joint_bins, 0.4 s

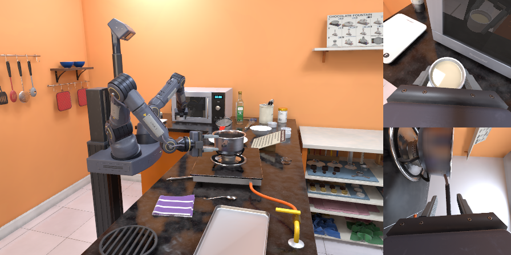R joints 40 33 20 118 -64 -51 -93, 556 -220 1050, 86 51 -7, -1 15 99, 48. L joints 56 39 -40 79 -24 12 60, 82 845 932, -27 66 -71, 93 37 0, 73. Torso joints 545. Base. Camera 747 -1455 1430, -23 94 -24, 97 24 -1

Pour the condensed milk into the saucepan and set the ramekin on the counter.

128 128 128 128 128 128 128 111 51 98 69 199 111 93 127 156 128 128 128 128
